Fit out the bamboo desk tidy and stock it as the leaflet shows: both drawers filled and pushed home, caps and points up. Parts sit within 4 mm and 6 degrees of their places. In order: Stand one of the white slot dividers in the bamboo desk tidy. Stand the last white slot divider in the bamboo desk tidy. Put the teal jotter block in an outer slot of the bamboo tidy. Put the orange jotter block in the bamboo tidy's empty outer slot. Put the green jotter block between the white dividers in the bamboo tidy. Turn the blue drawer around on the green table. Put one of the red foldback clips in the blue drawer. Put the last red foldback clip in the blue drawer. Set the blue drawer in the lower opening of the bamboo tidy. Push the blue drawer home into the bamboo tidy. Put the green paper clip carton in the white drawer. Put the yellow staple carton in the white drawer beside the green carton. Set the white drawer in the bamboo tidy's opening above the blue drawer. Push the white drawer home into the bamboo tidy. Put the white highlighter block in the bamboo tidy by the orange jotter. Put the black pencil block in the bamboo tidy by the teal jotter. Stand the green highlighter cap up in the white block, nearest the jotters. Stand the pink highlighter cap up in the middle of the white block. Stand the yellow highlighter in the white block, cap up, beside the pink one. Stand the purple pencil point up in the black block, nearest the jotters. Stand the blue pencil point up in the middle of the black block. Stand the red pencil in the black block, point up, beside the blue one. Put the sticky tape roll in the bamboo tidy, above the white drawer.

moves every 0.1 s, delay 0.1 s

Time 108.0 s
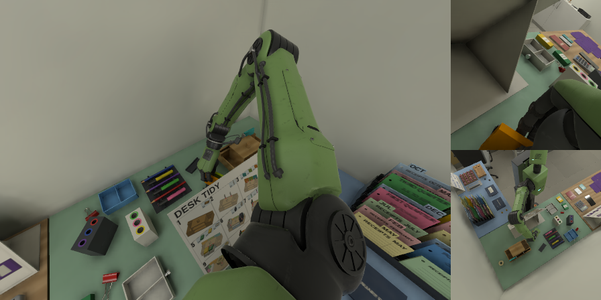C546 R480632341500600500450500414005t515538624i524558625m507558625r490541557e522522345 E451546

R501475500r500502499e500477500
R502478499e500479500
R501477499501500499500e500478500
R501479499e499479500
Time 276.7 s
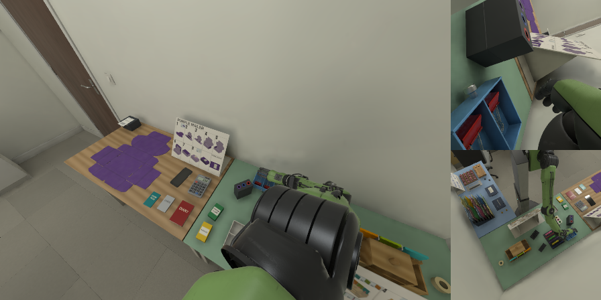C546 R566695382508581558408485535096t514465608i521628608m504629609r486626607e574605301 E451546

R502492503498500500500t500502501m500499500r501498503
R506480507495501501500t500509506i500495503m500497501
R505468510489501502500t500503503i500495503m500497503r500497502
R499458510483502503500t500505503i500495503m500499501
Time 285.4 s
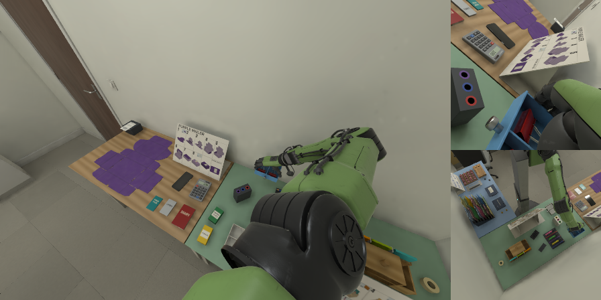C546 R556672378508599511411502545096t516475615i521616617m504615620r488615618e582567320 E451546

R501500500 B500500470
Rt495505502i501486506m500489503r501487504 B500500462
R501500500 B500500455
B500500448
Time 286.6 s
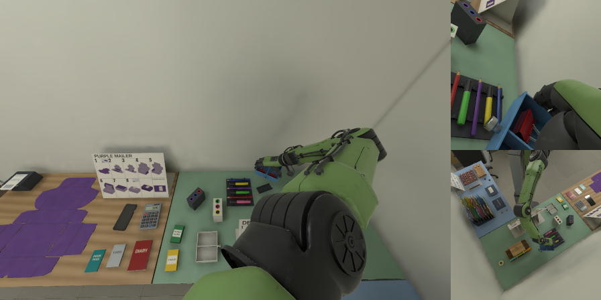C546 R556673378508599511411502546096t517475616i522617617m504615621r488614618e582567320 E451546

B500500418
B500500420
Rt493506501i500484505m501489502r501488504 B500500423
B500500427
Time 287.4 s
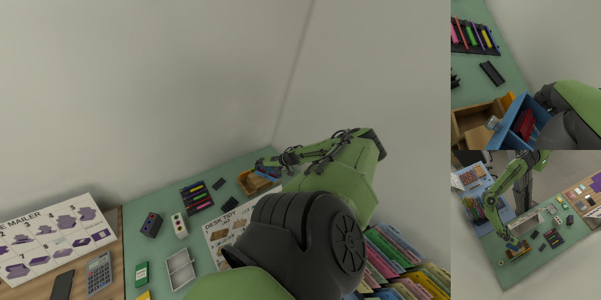C546 R556673378508599511411502546096t517475616i522616617m505615620r488615618e580567322 E451546

R498499500 B500500457
B500500464
B500500472
B500500481
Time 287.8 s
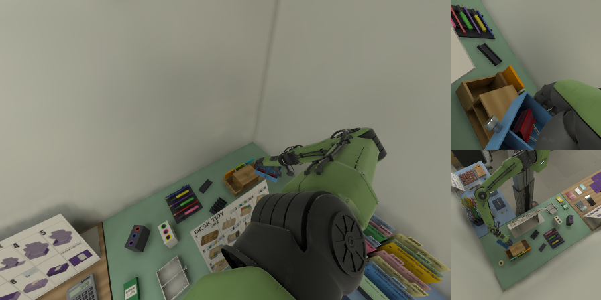C546 R556672378508599511411502546096t518475616i522616617m505615620r489615618e581567321 E451546

B500500490
R498499500 B496500497
B485500500
R500499499500499500500 B469500501
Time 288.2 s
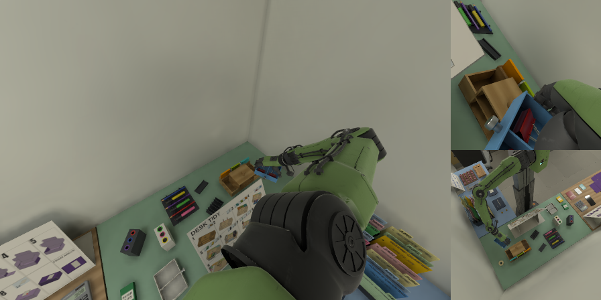C546 R556672378508599511411503546096t517475616i522616617m505615620r489615618e583567320 E451546

B457500500
B454500500
B461500500
B474500500
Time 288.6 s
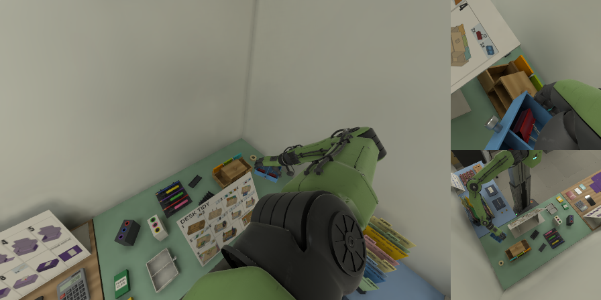C546 R556672378508599511411502545096t517475616i522616617m505615620r489615618e582567321 E451546

B490500498
B499500487
B501500469
R502500499 B501500452
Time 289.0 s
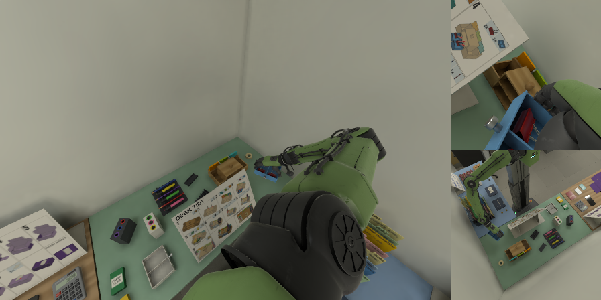C546 R556672378508599511411502545096t517475616i522616617m505615620r489615618e583567320 E451546

B500500444
B500500445
R500500500 B500500454
B500500471
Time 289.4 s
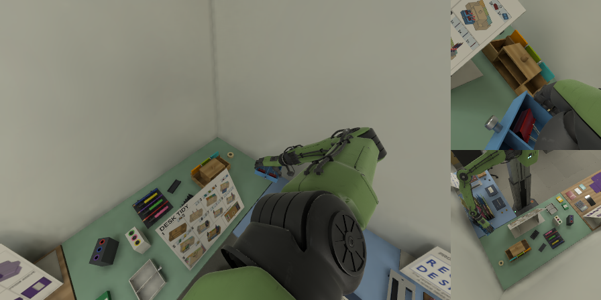C546 R555672378508599511411502545096t517475616i522616617m505615620r489615618e579567322 E451546

hold
R496499501
hold
R500500500
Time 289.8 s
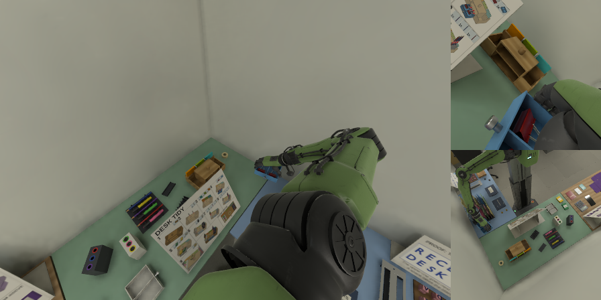C546 R556672378508599511411502545096t517475616i522616617m505615620r489615618e583567320 E451546

hold
hold
R497494503500496500500
R493487508501492500500
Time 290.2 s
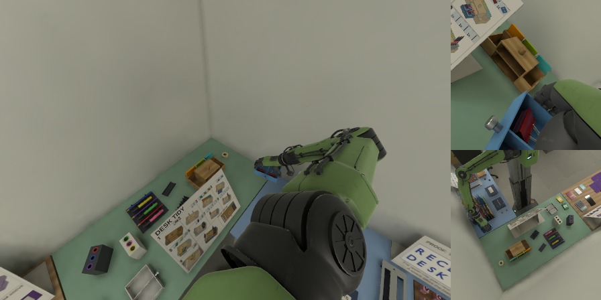C546 R556672378508599511411502545096t518475616i522616617m505615620r489615618e582567320 E451546

R487480513501487499500
R483476515500484499500
R481474515500482499500
R479473514500482499500
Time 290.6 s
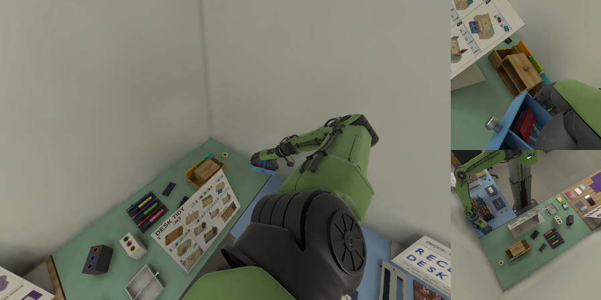C546 R550663384506599513403503525096t517475616i522616617m505615620r489615618e578561326 E451546

R478472512500482499500
R478472511500482500500
R477472511500482500500
R476471511501482499500
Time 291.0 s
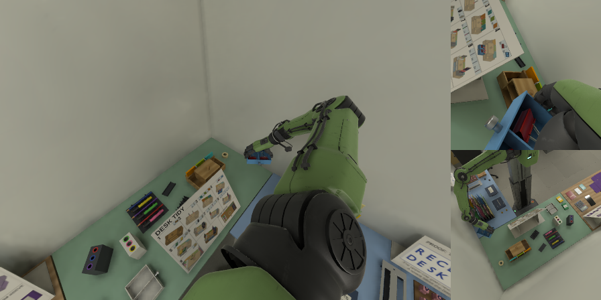C546 R540651389503599515400503498096t517475616i522616617m505615620r489615618e569553334 E451546

R475471509501482499500
R475471508500483499500
R474471506500483499500
R474471506500482499500
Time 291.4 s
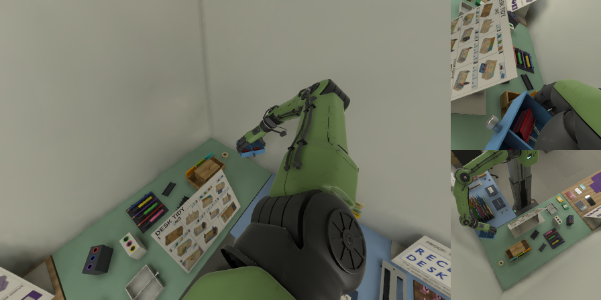C546 R529639394501599516404505471096t518475616i522616617m505615620r489615618e559546340 E451546

R474470505500482499500
R473470504501482499500
R472470502501482499500
R472469501500482499500
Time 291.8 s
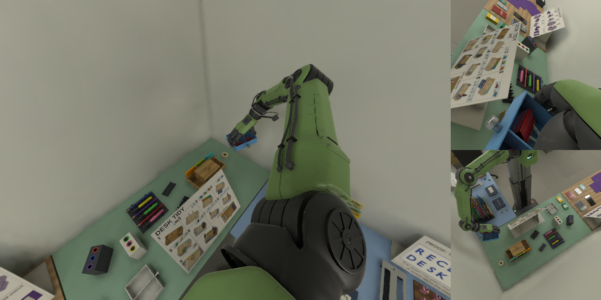C546 R519628396498599516415507448096t517475616i522616617m505615620r489615618e547539345 E451546

R472468500500483499500
R473469499501483499500
R479476498501487500500
R486485498500492500500
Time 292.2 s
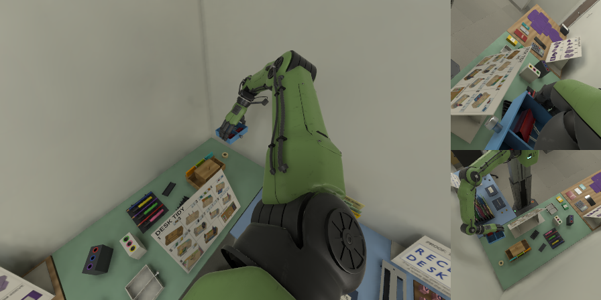C546 R505613396495599516434509426096t517475616i522616617m505615620r489615618e536532347 E451546

R494492498500496500500
hold
hold
R500500500500500500500
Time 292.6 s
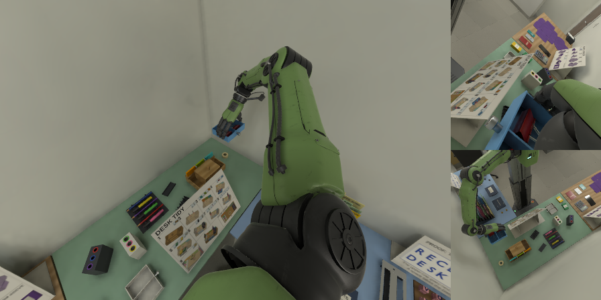C546 R503610395494599516438508422096t517475616i522616617m505615620r489615618e532530347 E451546

hold
R499501499
R499504499e500505500
R500507500e500510500
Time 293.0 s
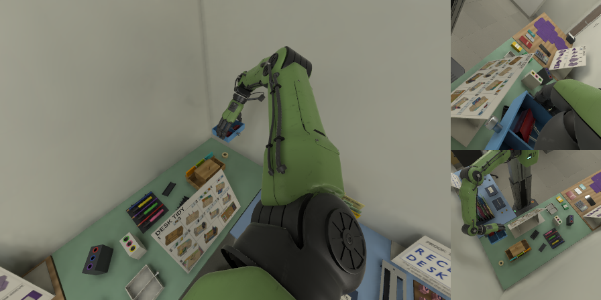C546 R503610395494599516438509422096t517475616i522616617m505615620r489615618e532530347 E451546

R500510501e500512500
R500513500e500514500
R500517500e500517500
R500520500e500520500
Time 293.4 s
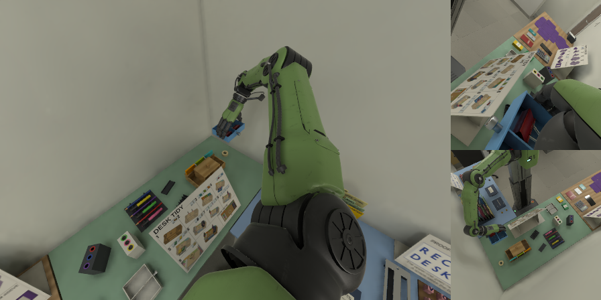C546 R503610395494599515438508422096t517475616i522616617m505615620r489615618e532530347 E451546

R499522500e500522500
R499524500e500522500
R500526500e500523500
R500524500e500523500
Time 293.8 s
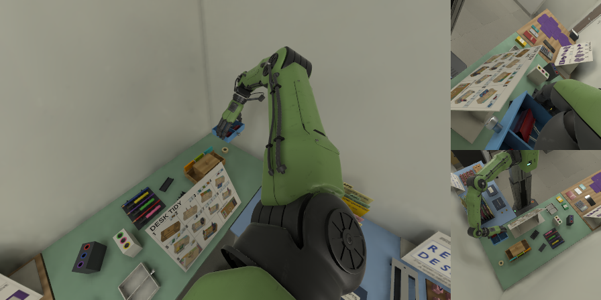C546 R502611395494599516437509422096t517475616i522616617m505615620r489615618e532530347 E451546

R499522500e500522500
R499522500e500522500
R500522500e500522500
R500523500e500522500
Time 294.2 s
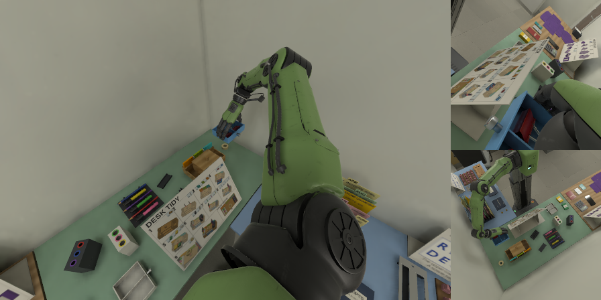C546 R503611395494599516438509422096t517475616i522616617m505615620r489615618e532529347 E451546

R500522500e500522500
R499522500e500522500
R499522501e500522500
R499522500e499522500
